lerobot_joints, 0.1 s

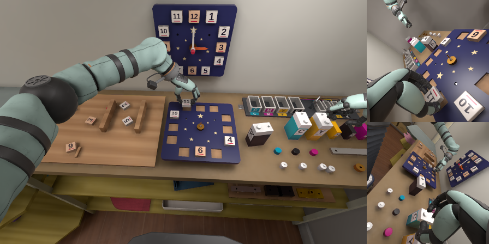R joints 75 98 -80 92 158 -66 -55, 467 -414 153, 0 0 -100, 41 91 0, 13, tips 14 22 91, 15 57 91, 5 37 62. L joints 85 29 -73 52 137 -73 -41, 595 16 84, -1 0 -100, 2 100 0, 27, tips 13 -20 104, 18 -60 105, 3 -60 105. Torso joints 225. Base. Head 3 44. Camera 152 1 540, 61 4 -79, 5 -100 -1
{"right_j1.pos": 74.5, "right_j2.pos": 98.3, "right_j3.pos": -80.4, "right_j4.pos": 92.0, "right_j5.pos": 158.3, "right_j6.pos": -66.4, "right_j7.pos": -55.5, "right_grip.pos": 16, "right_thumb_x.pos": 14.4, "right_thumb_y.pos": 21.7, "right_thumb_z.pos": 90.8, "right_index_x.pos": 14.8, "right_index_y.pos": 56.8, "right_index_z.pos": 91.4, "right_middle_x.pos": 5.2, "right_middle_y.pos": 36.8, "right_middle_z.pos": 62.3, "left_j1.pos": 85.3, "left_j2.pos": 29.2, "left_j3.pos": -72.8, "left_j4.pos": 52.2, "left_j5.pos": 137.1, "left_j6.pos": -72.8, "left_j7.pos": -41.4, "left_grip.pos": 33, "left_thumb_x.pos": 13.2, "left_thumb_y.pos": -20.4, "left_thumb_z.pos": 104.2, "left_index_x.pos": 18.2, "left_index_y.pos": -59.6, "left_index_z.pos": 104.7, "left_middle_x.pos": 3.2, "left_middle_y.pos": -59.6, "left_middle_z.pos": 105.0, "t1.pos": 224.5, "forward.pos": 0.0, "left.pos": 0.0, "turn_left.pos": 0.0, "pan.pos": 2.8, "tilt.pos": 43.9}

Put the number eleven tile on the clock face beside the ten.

{"right_j1.pos": 74.5, "right_j2.pos": 98.3, "right_j3.pos": -80.4, "right_j4.pos": 92.1, "right_j5.pos": 158.3, "right_j6.pos": -66.3, "right_j7.pos": -55.4, "right_grip.pos": 16, "right_thumb_x.pos": 14.6, "right_thumb_y.pos": 21.2, "right_thumb_z.pos": 90.6, "right_index_x.pos": 14.8, "right_index_y.pos": 56.6, "right_index_z.pos": 91.9, "right_middle_x.pos": 5.2, "right_middle_y.pos": 36.8, "right_middle_z.pos": 62.4, "left_j1.pos": 85.5, "left_j2.pos": 27.8, "left_j3.pos": -75.1, "left_j4.pos": 50.2, "left_j5.pos": 137.7, "left_j6.pos": -70.2, "left_j7.pos": -43.9, "left_grip.pos": 15, "left_thumb_x.pos": 13.9, "left_thumb_y.pos": -33.1, "left_thumb_z.pos": 100.6, "left_index_x.pos": 17.8, "left_index_y.pos": -51.2, "left_index_z.pos": 102.8, "left_middle_x.pos": 3.3, "left_middle_y.pos": -54.0, "left_middle_z.pos": 103.3, "t1.pos": 224.6, "forward.pos": 0.0, "left.pos": 0.1, "turn_left.pos": 0.0, "pan.pos": 2.9, "tilt.pos": 43.9}
